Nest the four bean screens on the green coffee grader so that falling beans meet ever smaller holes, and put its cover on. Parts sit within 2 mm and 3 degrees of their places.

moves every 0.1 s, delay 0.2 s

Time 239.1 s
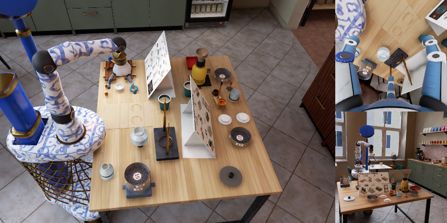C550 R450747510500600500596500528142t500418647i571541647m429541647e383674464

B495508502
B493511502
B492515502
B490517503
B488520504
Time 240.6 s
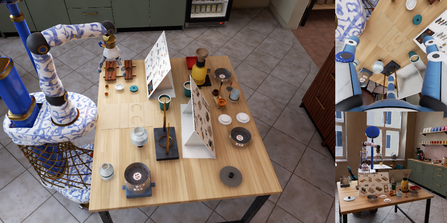C550 R430747547500600500595500532142t500418647i571541647m429541647e364674500

B476540507
B476541507
B476541508
B476541508
B476541508
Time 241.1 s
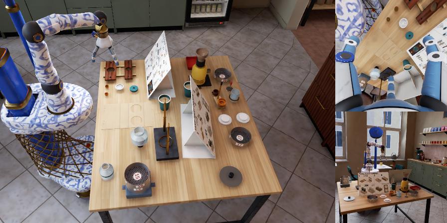C550 R416747570500600500594500535142t500418647i571541647m429541647e351674522

B475541507
B475541507
B476540507
B477539507
B478538507
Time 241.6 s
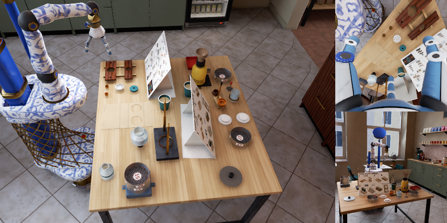C550 R401747594500600500593500537142t500418647i571541647m429541647e338674544

B478537507
B479536507
B480534506
B481532506
B482530506
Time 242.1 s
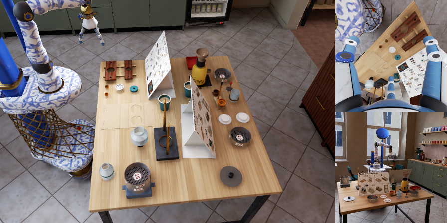C550 R388747615500600500592500540142t500418647i571541647m429541647e326674563

B484528505
B485526504
B486523504
B488520504
B490518504
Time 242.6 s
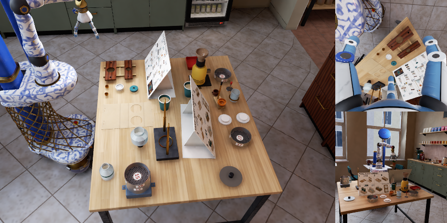C550 R377747631500600500591500541142t500418647i571541647m429541647e316674577

B491515503
B492512502
B494510501
B497507501
B498504501
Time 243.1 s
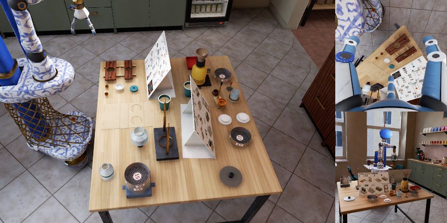C550 R370747639500600500591500542142t500418647i571541647m429541647e311674584

hold
B499502498
B499504495
B499507492
B498509489
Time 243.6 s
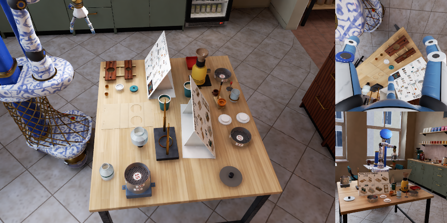C550 R370747641500600500591500542142t500418647i571541647m429541647e310674586

B497511487
B496514484
B496517482
B495519479
B495521476
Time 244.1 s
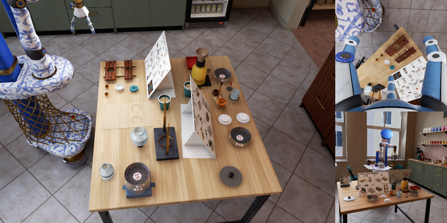C550 R370747643500600500593500538142t500418647i571541647m429541647e308674591

B494523474
B494525472
B494527470
B493530467
B492532465
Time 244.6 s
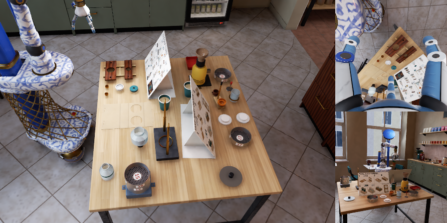C550 R371747647500600500596500529142t500418647i571541647m429541647e304674601

B492533463
B492535461
B492537459
B491538457
B491540456
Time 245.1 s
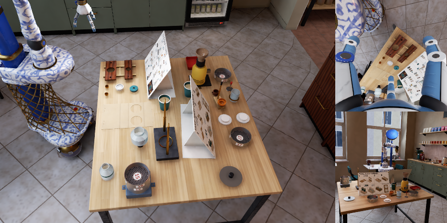C550 R373747652500600500599500516142t500418647i571541647m429541647e301674617

B490541454
B490543453
B490544451
B490545450
B490546449
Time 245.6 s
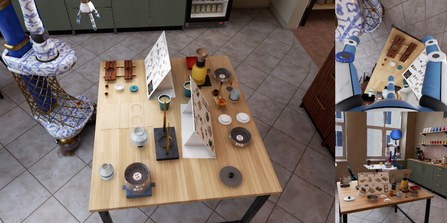C550 R377747658500600500600500499142t500418647i571541647m429541647e300674636

B490547448
B490548447
B489548447
B489548446
B489549446
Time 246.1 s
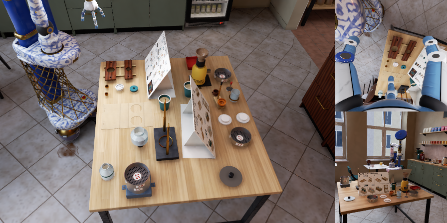C550 R383747665500600500598500481142t500418647i571541647m429541647e302674657

B489550445
B489550445
B490549445
B490549445
B489549445
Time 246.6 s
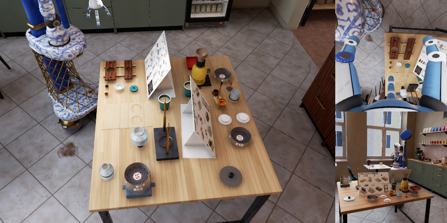C550 R389747670500600500592500461142t500418647i571541647m429541647e309674679

B489549446
B489549447
B489548447
B490547448
B490546449
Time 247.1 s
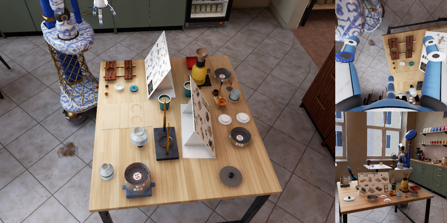C550 R397747674500600500583500444142t500418647i571541647m429541647e320674698

B490545450
B490544451
B490543452
B491542453
B491541455
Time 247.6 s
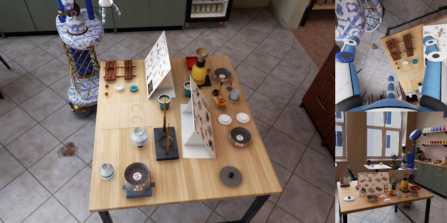C550 R405747676500600500571500430142t500418647i571541647m429541647e334674714

B491539457
B491537459
B492535461
B492534462
B492532464
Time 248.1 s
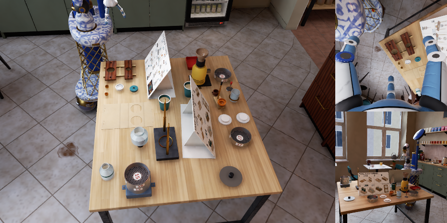C550 R412747677500600500559500419142t500418647i571541647m429541647e348674725

B493530467
B494528469
B494526471
B494524473
B494522476
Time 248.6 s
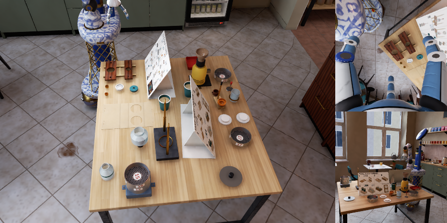C550 R418747676500600500548500412142t500418647i571541647m429541647e359674732

B495520478
B496517481
B496515483
B497512486
B497510489
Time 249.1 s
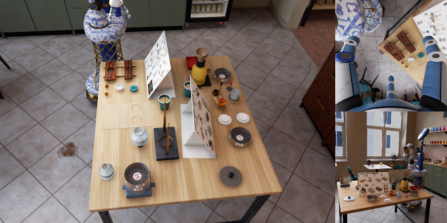C550 R421747676500600500541500409142t500418647i571541647m429541647e367674736

B498508492
B499505494
B499503497
hold
hold
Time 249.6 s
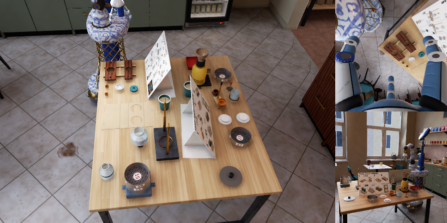C550 R423747676500600500538500407142t500418647i571541647m429541647e370674738

hold
hold
hold
hold
B500501500
B500503500
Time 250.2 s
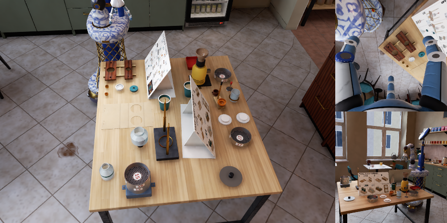C550 R423747676500600500538500407142t500418647i571541647m429541647e370674738

B500506500
B499509500
B499511500
B499514501
B500516501
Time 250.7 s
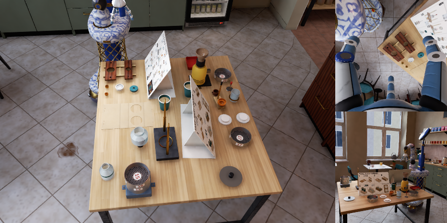C550 R426747676500600500538500407142t500418647i571541647m429541647e374674738

B499519500
B499521500
B499524501
B499526501
B498528501
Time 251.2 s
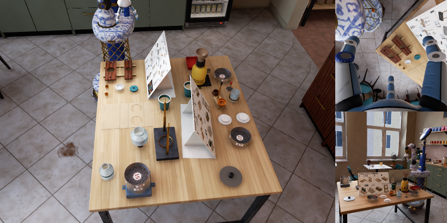C550 R437747677500600500538500408142t500418647i571541647m429541647e384674739

B498530501
B498532501
B499535501
B498537501
B498538501
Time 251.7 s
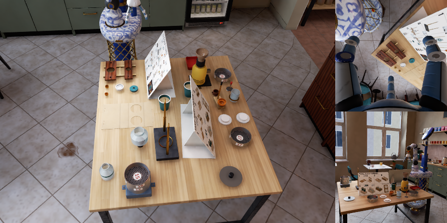C550 R453747679500600500538500408142t500418647i571541647m429541647e400674741

B498540501
B498542501
B498544501
B498545501
B497547502
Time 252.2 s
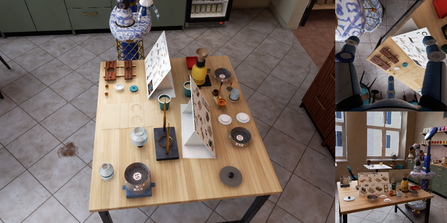C550 R475747682500600500539500408142t500418647i571541647m429541647e422674743

B497548502
B498549501
B498550501
B497551502
B497552502
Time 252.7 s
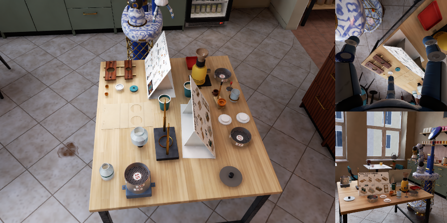C550 R500747684500600500539500408142t500418647i571541647m429541647e447674746

B497553501
B497554501
B497555502
B497555502
B498555501
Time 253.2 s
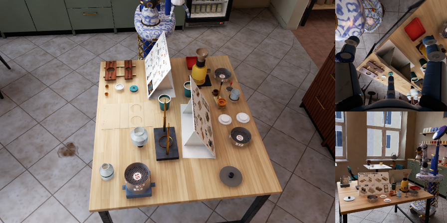C550 R529747688500600500540500408142t500418647i571541647m429541647e475674749

B498555501
B497555502
B497555502
B497555502
B497555501
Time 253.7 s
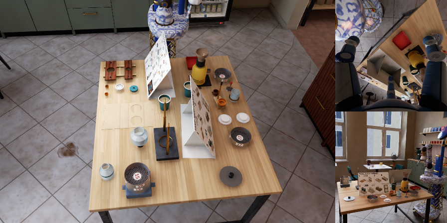C550 R558747692500600500540500408142t500418647i571541647m429541647e504674753

B497555501
B497554502
B497553502
B497552501
B498552501
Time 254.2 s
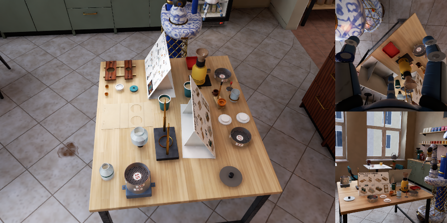C550 R587747696500600500541500409142t500418647i571541647m429541647e533674756

B498551502
B497549502
B497548501
B498547501
B498546501
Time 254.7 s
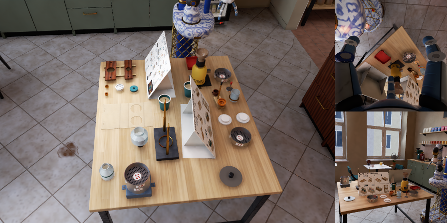C550 R614747700500600500541500409142t500418647i571541647m429541647e559674760

B498544502
B498542501
B498540501
B498539501
B498537501
